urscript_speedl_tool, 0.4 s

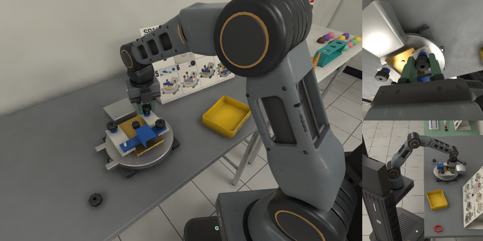R -112 425 480, -1 100 1, 92 0 39, 30. Base. Camera 529, 1 71 70, 100 -2 0

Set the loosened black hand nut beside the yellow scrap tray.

speedl(in_tool([-0.002, 0.004, -0.062, 0.00, 0.00, 0.06]), a=5)
rq_move(254)
set_base([0.000, 0.000, 0.000])
